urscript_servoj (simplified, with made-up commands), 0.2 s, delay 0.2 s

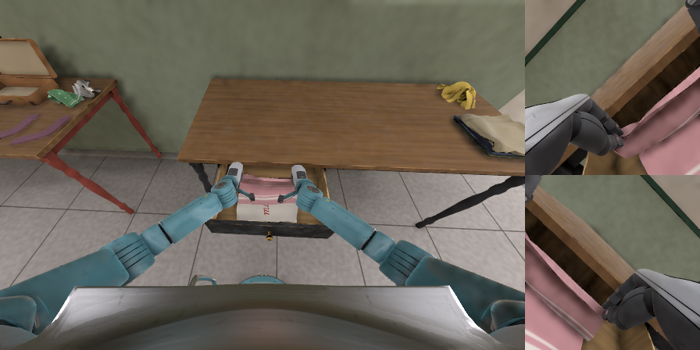R joints 25 18 -50 78 -29 -45 73, 550 -138 765, 37 -2 -93, 93 -4 37, 0, tips 16 41 123, 22 50 126, 5 39 120. L joints 29 15 -54 75 -27 -43 72, 560 98 771, 37 -2 -93, -93 4 -37, 0, tips 14 -37 124, 21 -48 125, 5 -47 124. Torso joints 355. Base. Head 0 55. Camera 124 0 1400, 57 0 -82, 0 -100 0
right: servoj([0.4431, 0.3198, -0.8803, 1.3634, -0.5093, -0.7904, 1.2814])
right: rq_move(255)
right: set_thumb([0.016, 0.041, 0.123])
right: set_index([0.022, 0.050, 0.126])
right: set_middle([0.005, 0.039, 0.120])
left: servoj([0.5084, 0.2629, -0.9387, 1.3022, -0.4795, -0.7577, 1.2502])
left: rq_move(255)
left: set_thumb([0.014, -0.037, 0.124])
left: set_index([0.021, -0.048, 0.125])
left: set_middle([0.005, -0.047, 0.124])
set_torso([0.355])
set_base([0.000, 0.000, 0.0000])
set_head([-0.0013, 0.9596])

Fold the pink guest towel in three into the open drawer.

right: servoj([0.4425, 0.3200, -0.8823, 1.3653, -0.4983, -0.7961, 1.2739])
right: set_thumb([0.020, 0.075, 0.104])
right: set_index([0.018, 0.023, 0.110])
right: set_middle([0.005, 0.037, 0.119])
left: servoj([0.5067, 0.2670, -0.9410, 1.3100, -0.4608, -0.7658, 1.2385])
left: set_thumb([0.020, -0.076, 0.103])
left: set_index([0.018, -0.023, 0.110])
left: set_middle([0.005, -0.037, 0.117])
